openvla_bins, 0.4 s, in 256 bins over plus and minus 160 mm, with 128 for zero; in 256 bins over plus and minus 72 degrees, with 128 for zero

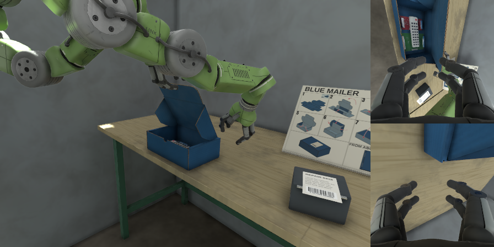R 188 38 855, -15 66 74, -68 -61 41, 60, tips 18 -38 146, 18 38 146, -18 38 146, -18 -38 147. L -32 -136 702, 44 64 63, 58 -74 34, 26, tips 18 21 146, 18 -21 147, -18 -21 146, -18 21 147. Base. Camera 1165, 1 -96 -28

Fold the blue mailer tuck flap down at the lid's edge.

108 147 149 128 126 130 121 128 128 128 128 128 128 128 128 128 128 128 128 128 128 128 128 128 128 53 128 128 128 128 128 128 128 128 128 128 128 128 128 128 128
